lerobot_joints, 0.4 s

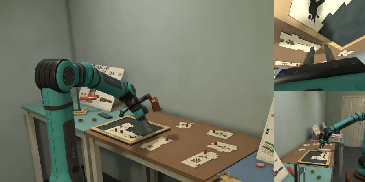R joints -39 -5 120 -30 54 78, 556 282 839, 42 -18 -89, 40 92 1, 33. Camera -192 -1254 1466, 40 88 -24, 90 -43 -7
{"j1.pos": -38.8, "j2.pos": -4.5, "j3.pos": 120.2, "j4.pos": -30.0, "j5.pos": 54.4, "j6.pos": 78.1, "grip.pos": 30}

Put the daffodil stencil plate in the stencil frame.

{"j1.pos": -33.3, "j2.pos": -2.1, "j3.pos": 118.0, "j4.pos": -31.6, "j5.pos": 59.9, "j6.pos": 89.4, "grip.pos": 30}
